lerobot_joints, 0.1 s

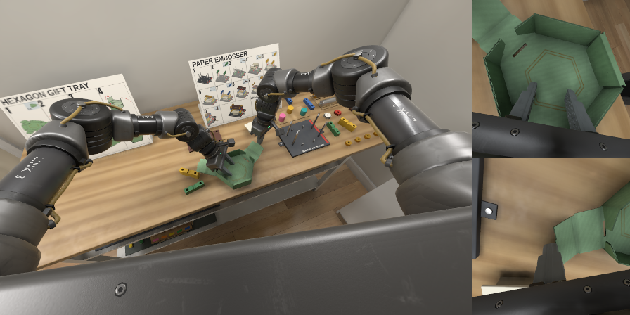R joints 85 15 -119 68 -59 10 104, 587 -181 40, -4 5 -100, -67 74 6, 0. L joints 75 9 -113 79 -39 9 53, 481 -33 17, -15 -48 -87, -95 30 0, 44. Torso joints 858. Base. Camera 116 -10 680, 53 -7 -85, -14 -99 0
{"right_j1.pos": 84.9, "right_j2.pos": 14.7, "right_j3.pos": -118.9, "right_j4.pos": 67.7, "right_j5.pos": -59.0, "right_j6.pos": 10.0, "right_j7.pos": 103.8, "right_grip.pos": 0, "left_j1.pos": 75.5, "left_j2.pos": 8.8, "left_j3.pos": -112.9, "left_j4.pos": 78.8, "left_j5.pos": -38.8, "left_j6.pos": 9.0, "left_j7.pos": 53.0, "left_grip.pos": 40, "t1.pos": 858.3, "forward.pos": 0.0, "left.pos": 0.0, "turn_left.pos": 0.0}

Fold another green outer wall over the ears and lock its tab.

{"right_j1.pos": 84.2, "right_j2.pos": 15.2, "right_j3.pos": -117.2, "right_j4.pos": 65.0, "right_j5.pos": -59.2, "right_j6.pos": 17.9, "right_j7.pos": 101.0, "right_grip.pos": 0, "left_j1.pos": 74.9, "left_j2.pos": 8.4, "left_j3.pos": -113.2, "left_j4.pos": 77.9, "left_j5.pos": -38.6, "left_j6.pos": 9.1, "left_j7.pos": 52.8, "left_grip.pos": 40, "t1.pos": 857.5, "forward.pos": 0.1, "left.pos": 0.0, "turn_left.pos": 0.0}
